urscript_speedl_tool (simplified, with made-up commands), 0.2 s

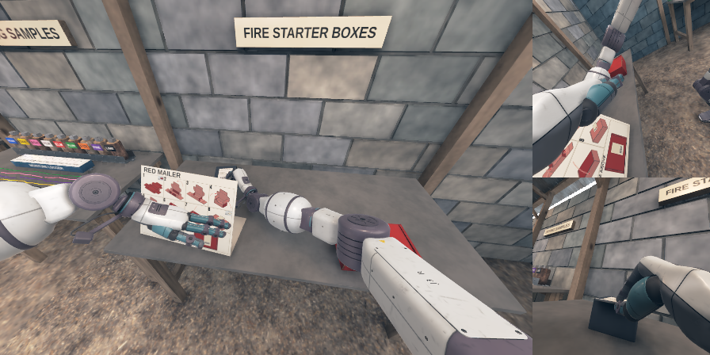R -200 592 741, -65 49 58, -5 -79 61, 0, tips 22 47 152, 25 65 155, 9 55 79. L -243 483 297, 10 99 2, -98 10 -15, 35, tips 73 -128 92, 37 -177 120, 6 -189 126. Base. Camera 1456, 0 62 78, 100 0 0

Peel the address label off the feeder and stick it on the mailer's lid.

right: speedl(in_tool([0.021, 0.062, -0.026, 0.00, 0.00, 0.00]), a=5)
right: rq_move(255)
right: set_thumb([0.000, 0.000, 0.000])
right: set_index([-0.002, 0.004, 0.005])
right: set_middle([0.000, 0.000, 0.000])
left: speedl(in_tool([0.000, 0.000, 0.000, 0.00, 0.00, 0.00]), a=5)
left: rq_move(180)
left: set_thumb([0.000, 0.000, 0.000])
left: set_index([0.000, 0.000, 0.000])
left: set_middle([0.000, 0.000, 0.000])
set_base([0.000, 0.000, 0.00])
